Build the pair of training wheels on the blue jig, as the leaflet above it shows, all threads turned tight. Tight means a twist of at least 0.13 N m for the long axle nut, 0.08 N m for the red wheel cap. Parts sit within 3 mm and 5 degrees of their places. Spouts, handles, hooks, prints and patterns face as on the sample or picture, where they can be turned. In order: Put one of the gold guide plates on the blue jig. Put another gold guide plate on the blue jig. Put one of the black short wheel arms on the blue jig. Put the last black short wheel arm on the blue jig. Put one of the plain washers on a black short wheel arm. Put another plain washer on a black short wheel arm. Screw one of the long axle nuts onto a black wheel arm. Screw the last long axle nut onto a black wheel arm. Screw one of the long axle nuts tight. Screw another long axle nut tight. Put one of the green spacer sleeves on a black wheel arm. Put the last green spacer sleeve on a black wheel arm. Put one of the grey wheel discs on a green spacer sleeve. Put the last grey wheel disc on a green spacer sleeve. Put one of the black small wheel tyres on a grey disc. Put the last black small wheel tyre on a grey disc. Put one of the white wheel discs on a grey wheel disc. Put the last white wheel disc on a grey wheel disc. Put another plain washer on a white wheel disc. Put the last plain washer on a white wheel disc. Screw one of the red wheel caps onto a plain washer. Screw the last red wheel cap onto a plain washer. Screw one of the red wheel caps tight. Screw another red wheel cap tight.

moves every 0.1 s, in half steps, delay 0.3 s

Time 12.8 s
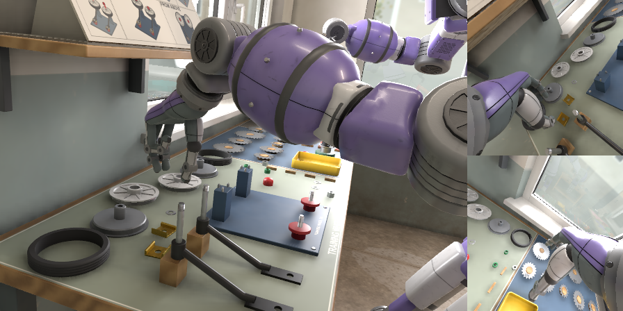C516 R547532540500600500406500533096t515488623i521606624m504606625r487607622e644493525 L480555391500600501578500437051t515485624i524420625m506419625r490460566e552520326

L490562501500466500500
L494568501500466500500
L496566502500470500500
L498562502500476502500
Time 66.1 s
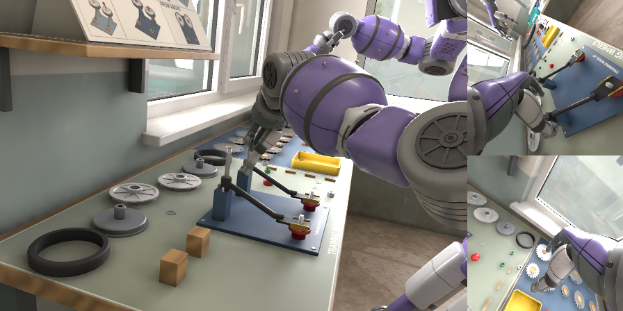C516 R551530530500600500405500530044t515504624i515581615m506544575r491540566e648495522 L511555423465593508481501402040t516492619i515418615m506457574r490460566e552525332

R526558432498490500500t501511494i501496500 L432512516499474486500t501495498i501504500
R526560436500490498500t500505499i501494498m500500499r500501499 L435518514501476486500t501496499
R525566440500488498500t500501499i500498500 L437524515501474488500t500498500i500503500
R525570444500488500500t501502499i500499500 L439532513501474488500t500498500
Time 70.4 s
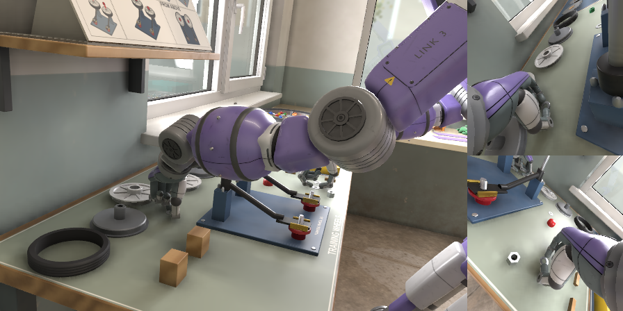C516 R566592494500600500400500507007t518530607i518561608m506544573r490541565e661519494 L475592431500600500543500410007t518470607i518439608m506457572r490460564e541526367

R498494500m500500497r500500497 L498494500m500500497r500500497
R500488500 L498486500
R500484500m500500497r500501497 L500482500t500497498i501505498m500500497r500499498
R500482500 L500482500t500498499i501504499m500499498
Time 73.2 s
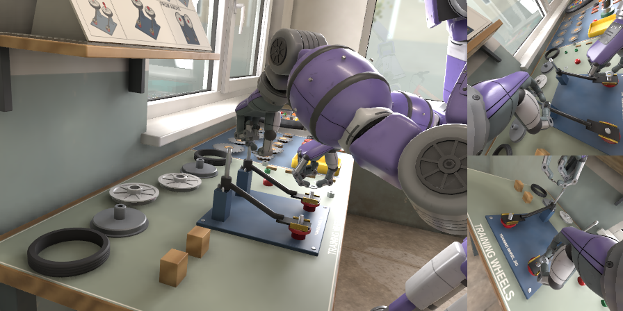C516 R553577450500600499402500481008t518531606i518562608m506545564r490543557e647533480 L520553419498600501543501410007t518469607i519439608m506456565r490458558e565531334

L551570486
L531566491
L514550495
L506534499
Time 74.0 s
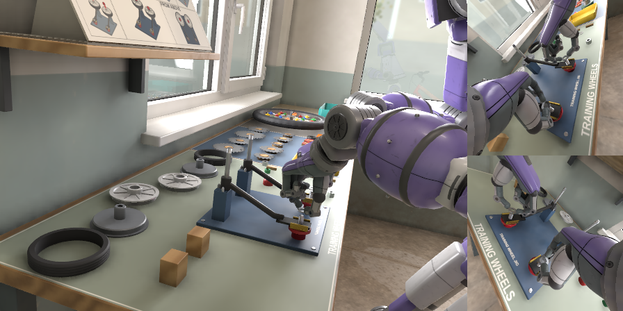C516 R553577450500600499402500481008t518531606i518562608m506545564r490543557e647533480 L540577413498600500543501410007t518469607i519439608m506456565r490458558e584531325

R500502500 L500500500502500500500
R500504500
R500506500498500500500 L498504500
R500510500 L498508500
R500514500 L500512500
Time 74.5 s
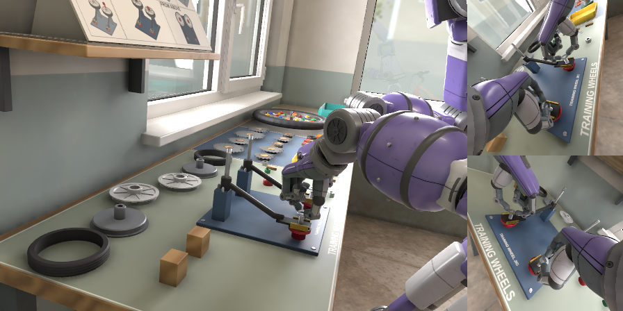C516 R553577450500600499402500481008t518531606i518562608m506545564r490543557e647533480 L540577414498600501543502410007t518469607i519439608m506456565r490458558e584530325

R500516500 L500516500
R500516500 L500518500
R500510500
R500504500
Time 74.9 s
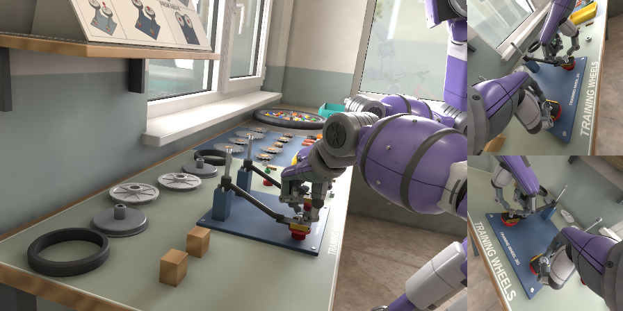C516 R553579450500600498402500481008t518531606i518562608m506545564r490543557e647533480 L540579414498600501543502410007t518469607i519439608m506456565r490458558e584530325

L500500500
hold
Rt500502499
Rt500501500i500499500
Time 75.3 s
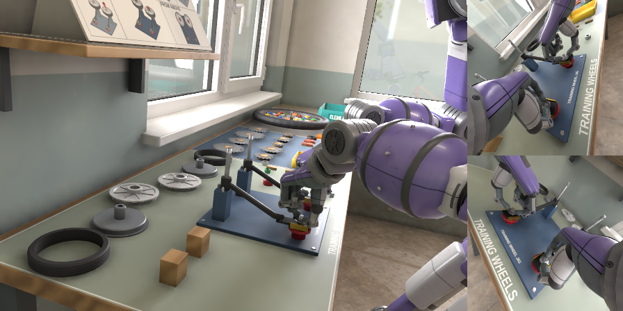C516 R553582450500600498402500481008t518531606i518562608m506545564r490543557e647533480 L540581414498600501543502410007t518469607i519439608m506456565r490458558e585531325

Rt500499500i500501500
Rt500498500i500502500
R500498500t500497500i500503500
R500488500t499493501i499507500m500499504r500499504
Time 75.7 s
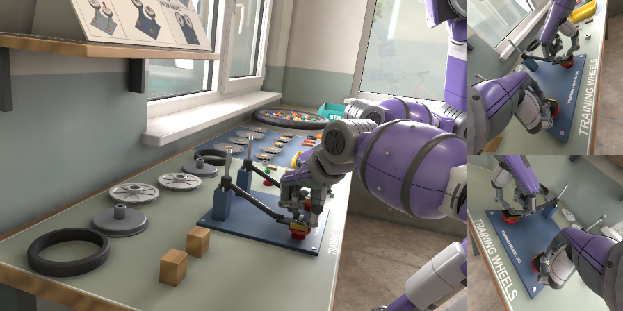C516 R553582450500600498402500481008t518531607i518562608m506545564r490543557e647533480 L540581414498600501543502410007t518469607i519439608m506456565r490458558e585531325

R500476500i499507500m500499507r500498506
R498464500t499496500m500499507r500498506
R500458500t500499499m500500506r500499504
R500462500r500500503
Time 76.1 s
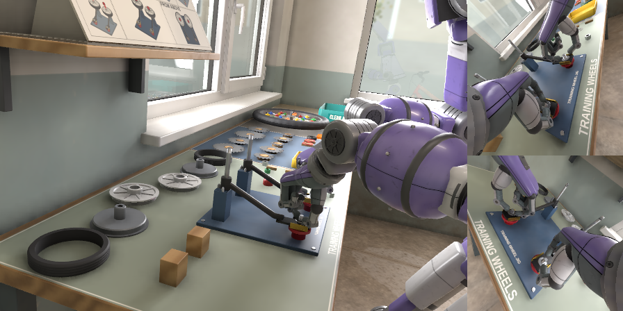C516 R553580450500600498402500481015t517525607i518567608m506544566r490542560e647533480 L540581414498600501543502410007t518469607i519439608m506456565r490458558e585531325

R500470500
R500486500m500500501r500500501
hold
hold
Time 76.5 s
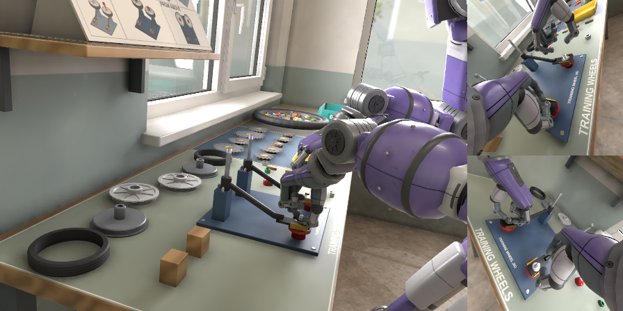C516 R553572450500600498402500482019t517523606i517570608m506544574r490540565e646533481 L540581414498600501543502410007t518469607i519439608m506456565r490458558e585531325

Rt500499501i499501502
Rt501495508i498508510
Rt502482516i498521516
Rt499471515i499528513
Rt500472508i501521506
Rt498482501i501512500
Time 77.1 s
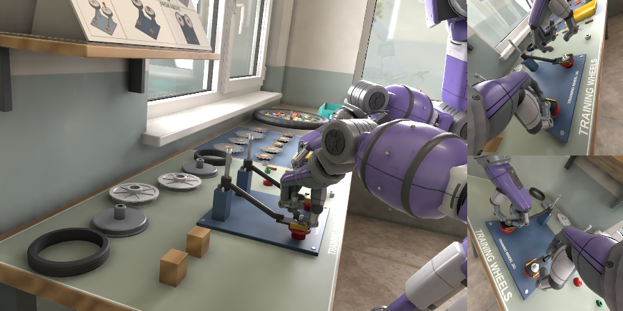C516 R553571450500600498402500481022t517522609i516573612m506544574r490540566e646533481 L540581414498600501543502410007t518469607i519439608m506456565r490458558e585531325

Rt498493499i500505499
hold
hold
R502494504t499506501i500495501 Lt500498499i500503499
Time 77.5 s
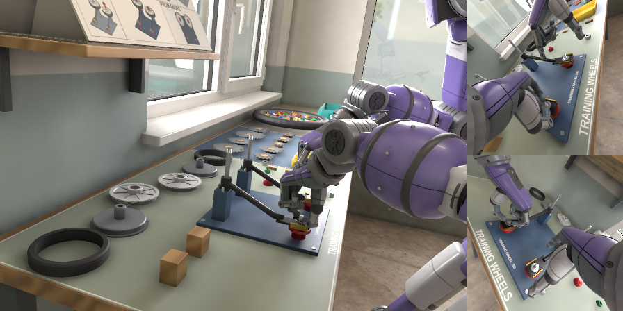C516 R553571450500600498402500481070t517489623i516603625m506544574r490540566e646533481 L540581414498600501543502410007t518469607i519439608m506456565r490458558e585531325

R505490512500498500500t500511501i500490501 Lt499500500i500501500
R512492523500494500500t500512501i500488501 Lt500501500i500499500
R517496532500492500500t500512500i500492499 L500498500t500502500i500498500
R521498538500490500500t500512500i500492499 L500486500t500503500i500497500
R524500542500486500500t500512500i500490500 L498472496t500507501i499492500m500501504r500501504e501496494
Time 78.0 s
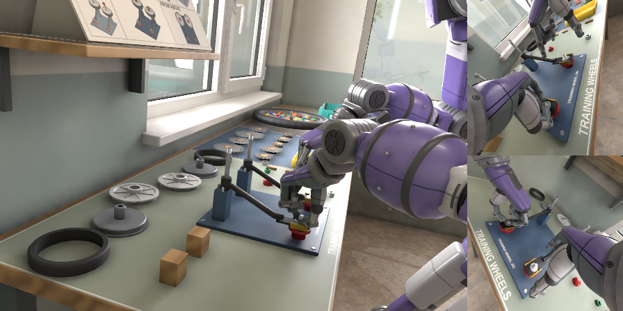C516 R553569452500600498402500480058t515497624i515595626m506544574r490540566e647532485 L540581413498600501543502410008t517470607i518439608m506456565r490458558e585531325

R528502547500484500500t500512500i500488500 L492464475i499492499m500500506r500501505e494484475
R530506547500482500500t500511500i500488500 L486462451t500503499m500501507r500501505e486468453
R530508545502482500500t500502500i500497500 L478466430500500498500m500500505r500501504e482450434
R532510545502482500500t500506499i500494499m500500497r500500497 L473470415t499500499m500500503r500501503e478432424
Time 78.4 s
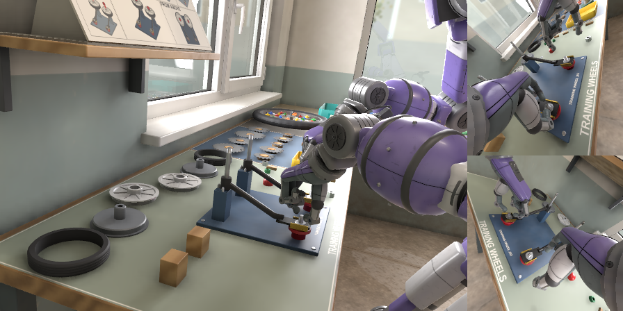C516 R558569461500600499404500471037t515511625i515583626m506544574r490540566e652523497 L539577413498600502543502410016t517475608i518433608m506456567r490458560e584529323

R534516543500482500500t500501500i500498500m500500501r501500500 L470474409498500498500m500500502r500501502e479418420
R533520537500484500500t500499500m500500501r500500501 L470478411e478412428
R531522533500486500500t500504500i500494500m500500499r500500501 L471482421r500500501e479414440
R528524526500488500500t500501500i500499500m500501500r500500501 L476486432e482424454
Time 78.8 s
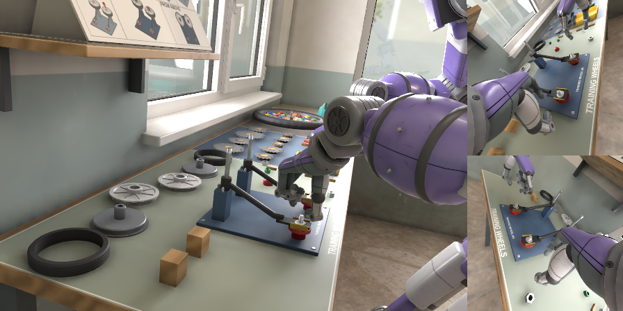C516 R564571469500600500408500460027t515518624i515575625m506544574r490540565e655513507 L535571399499600502543502410019t517477607i517429607m506457573r490460565e581520311

R523526518502492500500i500501500m500500501 L482490450
R517528512502494498500 L487494467
R510526505500496500500 L491496483
R504522502500496500500 L497500494
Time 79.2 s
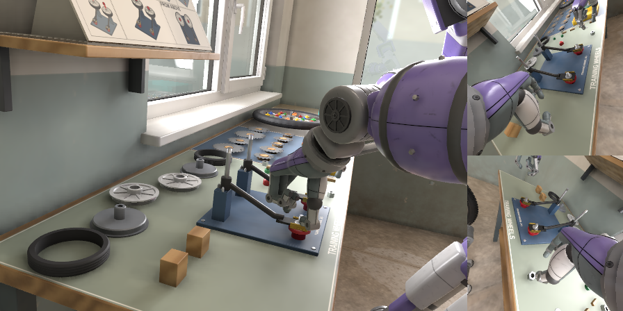C516 R571575477500600499413499450021t515521624i515570625m506544573r490540566e656501515 L529566382499600501543501410019t516477607i517429607m506457574r490460566e577501298

R502518500
R500512498
hold
hold
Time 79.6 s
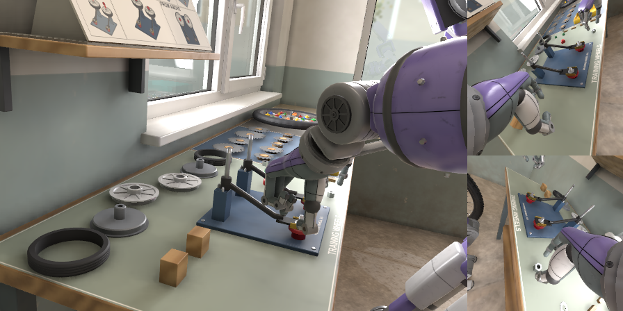C516 R573581478500600500415500447023t515520624i515573625m506544575r490540566e655501516 L528565377499600501543501410019t516477607i517429607m506457574r490460566e576496295

hold
R500512502500502500500t500505500i500495500
R502522502
R500522500498502500500i500495500
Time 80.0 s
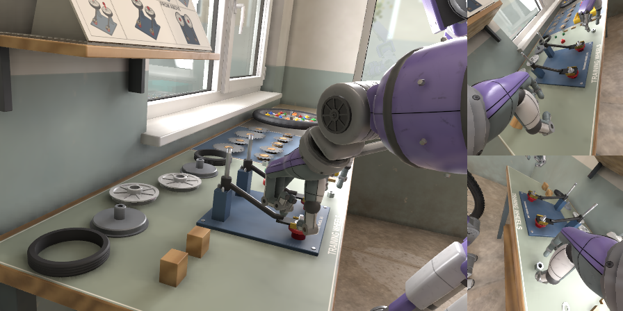C516 R573582478500600500415500447023t515520624i515573625m506544575r490540566e655502515 L528566377499600501543501410019t516477607i517429607m506457574r490460566e576496295

R500518500t500504500i500495500
R500510500t500504500i500495500
Rt500504500i500495500
R500500500t500504500i500495500
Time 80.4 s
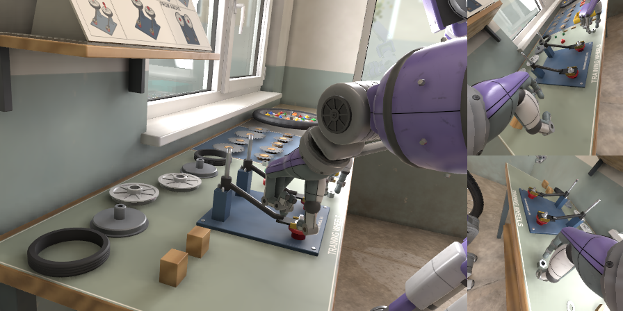C516 R573586478500600499415500448016t515525624i516568626m506544575r490540566e655504514 L528566377499600501543501410019t516477607i517429607m506457574r490460566e576496295

Rt499504500i500494500
Rt499504500i500494500
Rt499502500
Rt501506498i501493497m500500499r500500499
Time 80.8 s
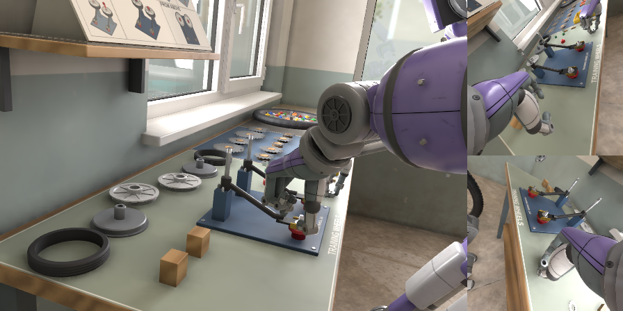C516 R573587478500600499415500448007t515530624i516561626m506544575r490540566e655504514 L528566377499600501543501410019t516477607i517429607m506457574r490460566e576496295

Rt502513496i502488495m500500497r500500497
Rt503518494i503484493
R500498500m500500497r500500497
R500488500m500500497r500500497
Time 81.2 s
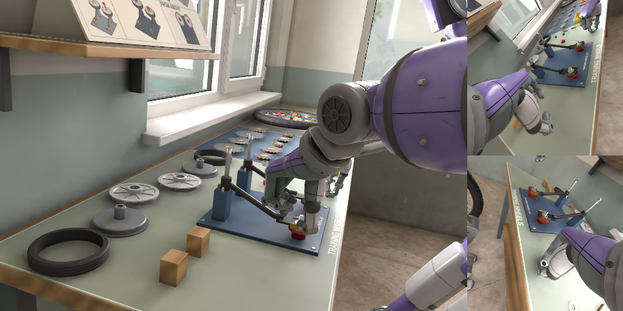C516 R573587478500600499415500448005t515531624i516558625m506544573r490540565e655504514 L528566377499600501543501410019t516477607i517429607m506457574r490460566e576496295

R500478500m500500497
R500476500m500500497r500500497
R500478500
R500486500m500500497r500500497
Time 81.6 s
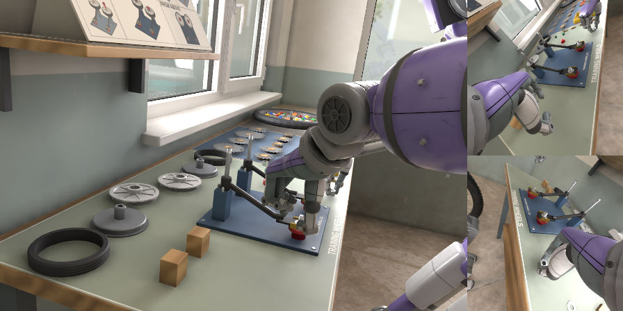C516 R573585478500600499415500448004t515532624i516558625m506544570r490540562e655504514 L528566377499600501543501410019t516477607i517429607m506457574r490460566e576496295

hold
Rm500500497r500501498
hold
R498498500m500500497
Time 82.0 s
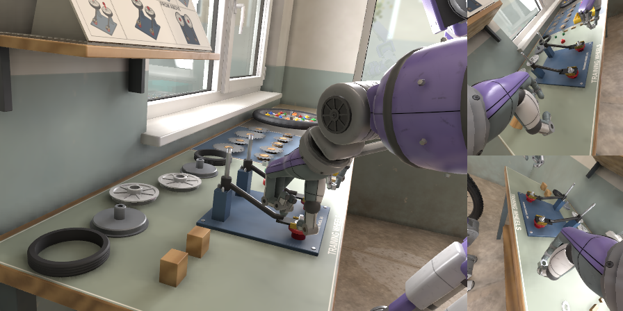C516 R573582478500600499415500448005t515532624i516558625m506544567r490540558e655501516 L528566377499600501543501410019t516477607i517429607m506457574r490460566e576496295

R495480490500494500500m500501498r499501499e500502498
R488460473500488500500e494502501
R476448450500480500500e478514502
R464442431502472500500e458536498
R461448420500466500500
